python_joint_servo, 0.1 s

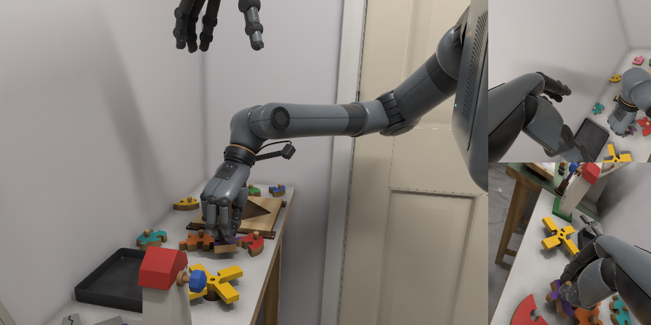R joints 29 49 -47 115 71 -60 -28, 479 -65 55, 0 0 -100, 16 99 0, 3, tips 17 35 123, 24 54 124, 6 54 124, -13 40 64. L joints 103 63 -66 114 -94 81 -118, 450 -2 402, 0 0 -100, -96 26 0, 96, tips 17 13 122, 29 -106 123, 6 -107 125, -18 -107 121. Torso joints 681. Base. Camera 181 509 376, 41 -87 -27, -91 -42 1
right.servo_j([0.510, 0.852, -0.814, 2.001, 1.234, -1.055, -0.480])
right.gripper.move(0.003)
right.move_thumb(0.017, 0.035, 0.123)
right.move_index(0.024, 0.054, 0.124)
right.move_middle(0.006, 0.054, 0.124)
right.move_ring(-0.013, 0.040, 0.064)
left.servo_j([1.801, 1.105, -1.155, 1.996, -1.645, 1.409, -2.061])
left.gripper.move(0.096)
left.move_thumb(0.017, 0.013, 0.122)
left.move_index(0.029, -0.106, 0.123)
left.move_middle(0.006, -0.107, 0.125)
left.move_ring(-0.018, -0.107, 0.121)
torso.move(0.681)
base.move(0.000, 0.000, 0.000)

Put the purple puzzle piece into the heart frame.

right.servo_j([0.517, 0.861, -0.803, 2.015, 1.246, -1.069, -0.470])
right.gripper.move(0.000)
right.move_thumb(0.017, 0.042, 0.120)
right.move_index(0.024, 0.049, 0.123)
right.move_middle(0.006, 0.050, 0.123)
right.move_ring(-0.013, 0.040, 0.062)
left.servo_j([1.801, 1.105, -1.155, 1.995, -1.645, 1.409, -2.062])
